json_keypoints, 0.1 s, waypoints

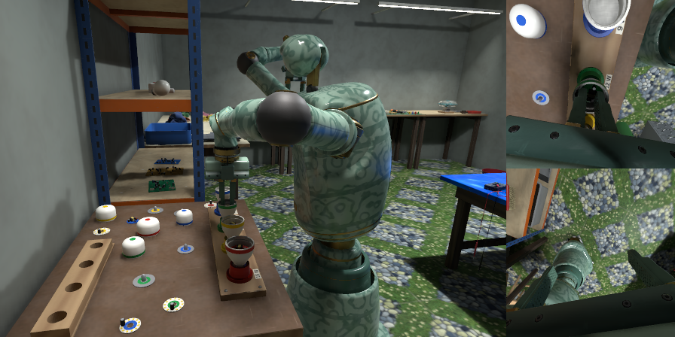R 92 -520 337, 0 1 -100, -68 -73 -1, 110. L 388 229 94, 0 0 -100, -100 -7 0, 13. Base. Camera 357 1023 411, -4 -96 -27, -100 4 2
{"right": {"points": [91.4, -520.9, 456.5, 136.1, -472.5, 337.1, 47.4, -567.4, 336.0]}, "left": {"points": [388.4, 228.8, 213.5, 371.7, 227.5, 93.5, 404.8, 229.7, 93.5]}, "base": [0.0, 0.0, 0.000]}

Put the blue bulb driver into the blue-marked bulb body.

{"right": {"points": [92.0, -520.9, 455.8, 136.1, -472.7, 336.0, 47.5, -567.8, 335.6]}, "left": {"points": [398.0, 228.4, 233.5, 381.6, 227.3, 113.5, 414.8, 229.1, 113.5]}, "base": [-0.1, -0.2, 0.000]}
